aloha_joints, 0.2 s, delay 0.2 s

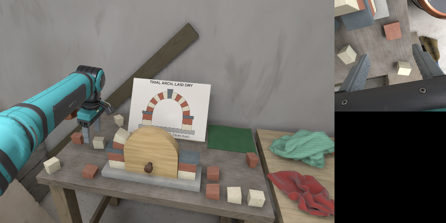R joints 9 -18 111 6 86 -84, 473 -37 210, 3 11 -99, -97 26 0, 70. Base. Camera -253 -265 696, 88 -7 -48, -7 -100 2
[0.150, -0.315, 1.943, 0.112, 1.498, -1.467, 0.63, 0.000, 0.000, 0.000]

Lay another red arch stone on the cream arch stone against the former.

[0.020, -0.292, 2.130, 0.015, 1.300, -1.338, 0.63, 0.000, 0.000, 0.000]
